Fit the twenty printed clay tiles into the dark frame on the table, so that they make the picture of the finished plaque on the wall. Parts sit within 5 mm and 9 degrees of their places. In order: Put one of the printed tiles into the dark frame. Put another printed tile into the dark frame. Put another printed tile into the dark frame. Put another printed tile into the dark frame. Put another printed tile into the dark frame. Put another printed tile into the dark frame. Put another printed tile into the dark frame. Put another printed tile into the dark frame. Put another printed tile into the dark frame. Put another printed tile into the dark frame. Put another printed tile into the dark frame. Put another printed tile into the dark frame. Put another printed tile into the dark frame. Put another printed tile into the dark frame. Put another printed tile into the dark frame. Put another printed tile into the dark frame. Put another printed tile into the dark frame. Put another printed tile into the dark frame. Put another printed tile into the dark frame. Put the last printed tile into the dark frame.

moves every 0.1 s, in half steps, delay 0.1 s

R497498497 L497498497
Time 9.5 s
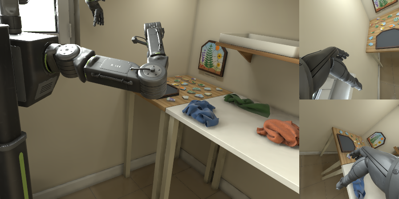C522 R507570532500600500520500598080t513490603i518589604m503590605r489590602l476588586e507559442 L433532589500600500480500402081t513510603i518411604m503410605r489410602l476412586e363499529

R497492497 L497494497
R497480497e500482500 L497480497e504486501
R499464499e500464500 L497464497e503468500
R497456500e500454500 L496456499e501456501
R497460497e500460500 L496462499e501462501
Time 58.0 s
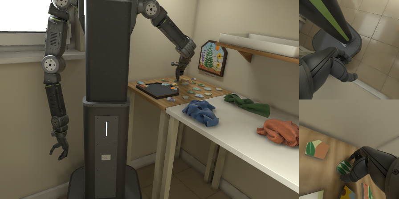C522 R561628694500600500494500600031t512509604i513570605m505536562r492534555l482533550e555555604 L388702528442579481420440491040t513487604i518434605m503434606r490434602l477432592e385582551

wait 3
Rt500503500i500498500
Rt500505500i500495500
Rt500505500
Rt500501500i500499500
Rt500504500i500496500
Rt501509499i501491499m500500498r500500498l500500498
R499496497m500500497l501500498
R497488496t500510499i500490499r500500497l501500498
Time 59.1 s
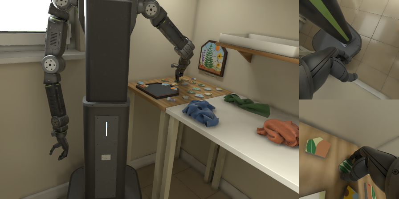C522 R561632694500600500494500600026t513512605i513566606m505536562r492534555l482533550e554556605 L388702528442579481420440491040t513487604i518434605m503434606r490434602l477432592e385582551

R495476493m500500497l501500498
R487460482r500500498
R478448465500498500500m500500497r500500498l500500498
R463442443
R449444419m500500497r500500498l500500498
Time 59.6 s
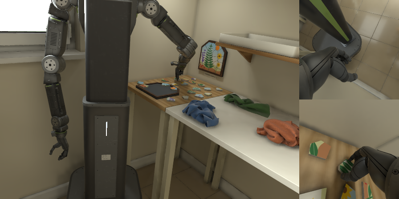C522 R560626692500600500494500600026t512512605i512566606m505536557r492533552l483533546e558554600 L388702528442579481420440491040t513487604i518434605m503434606r490434602l477432592e385582551

R437454403500502500500
R430464395499504502500m500500498r500500498l500501498
R429476392499508502500
R429482389499514502500
R431490389500520500500i502490499m500501499r500501499l500501499
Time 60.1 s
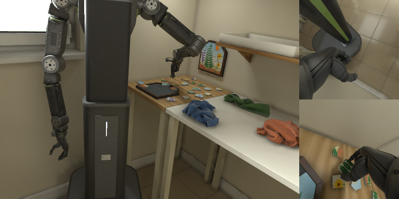C522 R548617673500600500496500600026t512512605i512566606m505536554r492533549l482534544e564548581 L388702528442579481420440491040t513487604i518434605m503434606r490434602l477432592e385582551

R431494389500524500500
R431500389500528500500
R431504389498530499500
R431510389498534499500r499501499
R433516394500536500500
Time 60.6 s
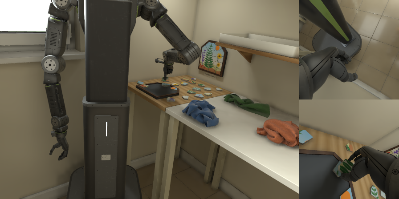C522 R534616650500600500512499599026t512512605i513566606m505537553r492534548l482535543e552556557 L388702528442579481420440491040t513487604i518434605m503434606r490434602l477432592e385582551

R438522402500534500500
R445528414500530500500
R458530436498524499500
R472532459497516501500e447504468
R484524480e480500487
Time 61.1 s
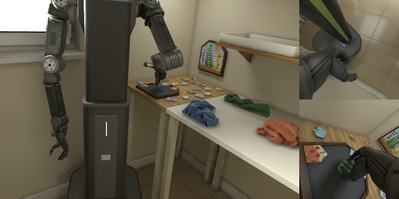C522 R522621631500600501535499594026t512512605i513566606m505537553r491535547l482535543e529561537 L388702528443580481420440491040t513487604i518434605m503434606r490434602l477432592e385582551

Re497500496
R499504497500502500500
hold
hold
hold
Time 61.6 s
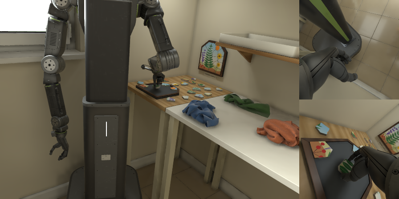C522 R520624628500600500538500592026t512512605i513566606m505537553r491535547l482535543e526561535 L388702528442580481420440491040t513487604i518434605m503434606r490434602l477432592e385582551

R498506503500502500500e506502506
R500512504500504500500t502510499r500501500e507504508
R500518504e504506509
R501518503
R499518502
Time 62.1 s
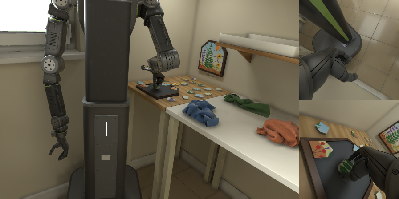C522 R520625628500600500540500592026t513512605i513566606m505537553r491535547l482535543e526561536 L388702528443580481420440491040t513487604i518434605m503434606r490434602l477432592e385582551

R500516500
hold
R500506500t500507499i500493499
Rt500503500i500498500
Rt500499500i500501500
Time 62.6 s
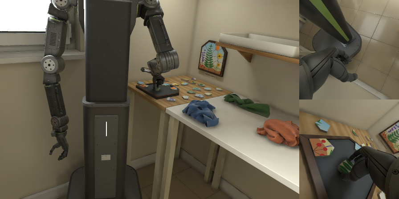C522 R520628628500600500540500592026t513512605i513566606m505537553r491536547l482535543e526562536 L388702528442580481420440491040t513487604i518434605m503434606r490434602l477432592e385582551

Rt500499500i500501500
Rt500498500i500502500
Rt500498500
hold
R503488504m500499504r500500502l500500502
R507476508m500499506r500499503l500499503
R522462522t500501500m500499506r500498504l500498505
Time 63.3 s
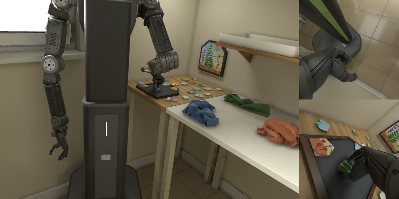C522 R520628628500600500540500592031t513509605i513569606m505537554r491536548l482535543e526562536 L388702528442580481420440491040t513487604i518434605m503434606r490434602l477432592e385582551

R539454537t500497500i500503500m500500505r500499505
R559454558t500496500i500504500m500500504r500500503l500500503
R576460574r500501503l501500501
R587472587r500500502l501500501
R592480590l500500501e575496583
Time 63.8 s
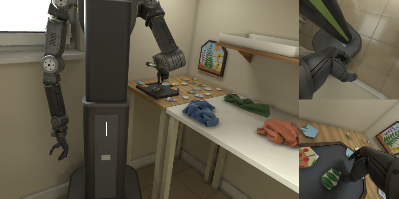C522 R529620637500600500540500592035t513506605i513572606m505536562r492534554l482533549e535562543 L388702528443580481420440491040t513487604i518434605m503434606r490434602l477432592e385582551

R595486592l500500501
R595492592501496498500
R594498591501490498500
R594502591501484498500
R594506591500476500500
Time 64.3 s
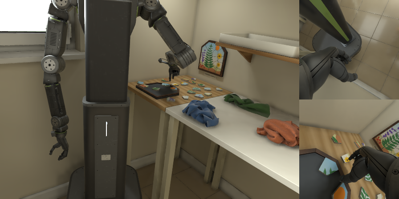C522 R546618654500600500539500592036t513505605i513573606m505536562r492534555l482533550e550560561 L388702528442579481420440491040t513487604i518434605m503434606r490434602l477432592e385582551

R592510590500472500500
R587514583502470501500
R577518572503470499500
R559520554503476499500
R543520538501482498500
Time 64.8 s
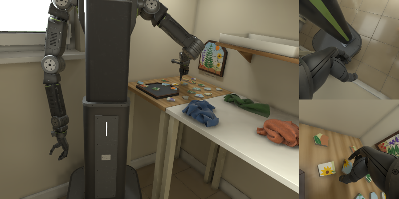C522 R567621674499600499519501598036t513505605i513573606m505536562r492534555l482533550e563550581 L388702528442579481420440491040t513487604i518434605m503434606r490434602l477432592e385582551

R523514520
hold
hold
hold
hold
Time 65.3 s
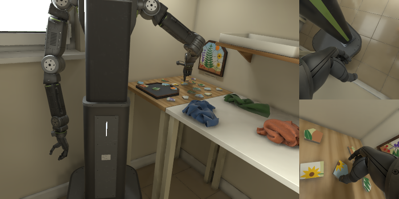C522 R573623679500600500511500599036t513505605i513573606m505536562r492534555l482533550e564547589 L388702528442579481420440491040t513487604i518434605m503434606r490434602l477432592e385582551

R499512497
R497526496
R497536496503500499500
R499536497
R498528499
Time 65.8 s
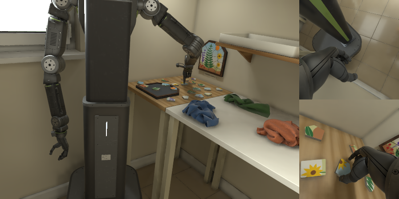C522 R573628678500600500511500599036t513505605i513573606m505536562r492534555l482533550e563549589 L388702528442579481420440491040t513487604i518434605m503434606r490434602l477432592e385582551

R498520499500500500500
R498510499
hold
hold
Rt500502500i500499500
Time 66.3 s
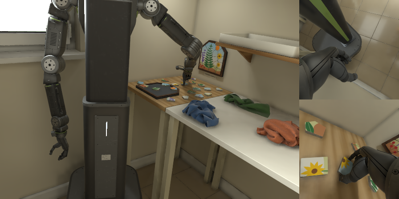C522 R573631678500600501511499599036t513505605i513573606m505536562r492534555l482533550e561552590 L388702528442579481420440491040t513487604i518434605m503434606r490434602l477432592e385582551

Rt500504500i500497500
hold
Rt500504500i500497500
Rt500501500i499500500
Rt500505500i500495500m500500499r500500499l500500499
Rt500508499i500492499m500500497r500500497l501500498
R498488499
R497476494500496500500t500509499i501491499m500500497r500500498l501500498
